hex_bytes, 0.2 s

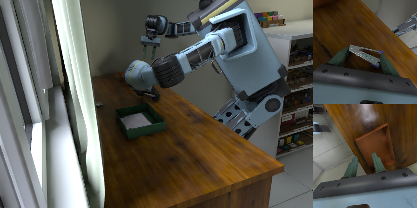R -70 342 1571, -20 98 -4, -96 -21 -19, 40. L -65 476 1285, 33 70 63, 88 0 -47, 87. Base. Camera 492, -2 38 92, 100 6 0

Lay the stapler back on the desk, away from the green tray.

800800800800800800A237E67FB816800800800422800800800
